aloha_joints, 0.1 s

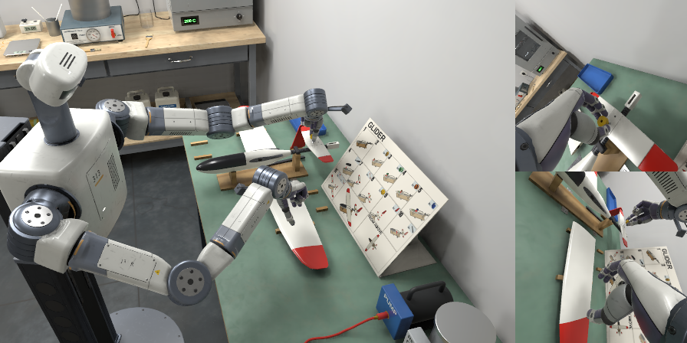R joints 66 4 -60 77 55 -68 -27, 616 122 118, 34 -6 -94, 15 99 -1, 64, tips 15 7 125, 23 86 125, 6 86 125, -10 40 66, -21 39 60. L joints 69 30 -33 50 4 -107 79, 676 490 150, -3 2 -100, -1 -100 -2, 14, tips 15 -32 124, 24 -61 125, 6 -62 126, -10 -43 56, -22 -42 51. Torso joints 705. Base. Camera 600 -806 1000, -8 78 -62, 100 9 -1
[1.205, 0.516, -0.579, 0.873, 0.069, -1.874, 1.370, 0.15, 0.015, -0.032, 0.124, 0.024, -0.061, 0.125, 0.006, -0.062, 0.126, -0.010, -0.043, 0.056, -0.022, -0.042, 0.051, 1.149, 0.069, -1.054, 1.338, 0.968, -1.185, -0.477, 0.66, 0.015, 0.007, 0.125, 0.023, 0.086, 0.125, 0.006, 0.086, 0.125, -0.010, 0.040, 0.066, -0.021, 0.039, 0.060, 0.705, 0.000, 0.000, 0.000]

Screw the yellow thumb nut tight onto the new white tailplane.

[1.202, 0.517, -0.578, 0.878, 0.070, -1.874, 1.370, 0.00, 0.015, -0.042, 0.121, 0.023, -0.058, 0.124, 0.006, -0.055, 0.123, -0.011, -0.043, 0.056, -0.022, -0.042, 0.051, 1.149, 0.070, -1.054, 1.338, 0.968, -1.185, -0.478, 0.66, 0.015, 0.007, 0.125, 0.023, 0.086, 0.125, 0.006, 0.086, 0.125, -0.010, 0.040, 0.066, -0.021, 0.039, 0.059, 0.705, 0.000, 0.000, 0.000]
